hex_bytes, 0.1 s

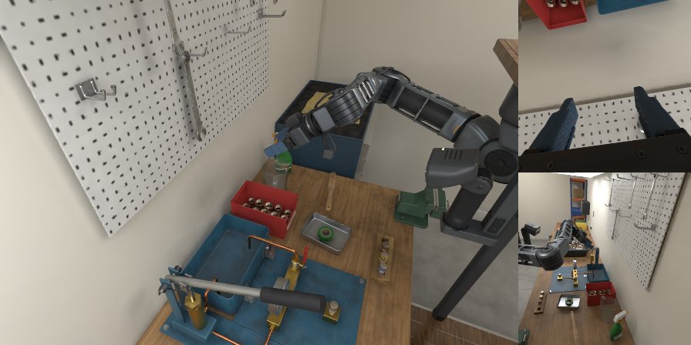R 39 447 689, -70 64 31, -41 0 -91, 74. Camera 917, -1 62 78, 100 2 0

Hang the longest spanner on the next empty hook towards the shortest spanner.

6D786B7DA80374780035E
